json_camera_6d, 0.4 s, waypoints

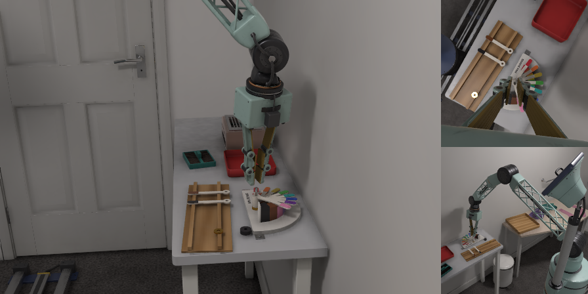R 91 72 1341, -6 87 49, 90 -17 40, 17. Base. Camera 649, -2 -94 -35
{"arm": {"position": [0.091, 0.072, 1.341], "rotation": [-0.429, -0.468, 0.773, 0.901, -0.167, 0.400], "gripper": 0.017}, "base": [0.000, 0.000, 0.000]}

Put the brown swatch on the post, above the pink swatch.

{"arm": {"position": [0.063, 0.070, 1.365], "rotation": [0.001, -0.514, 0.858, 1.000, -0.020, -0.013], "gripper": 0.017}, "base": [0.000, 0.000, 0.000]}
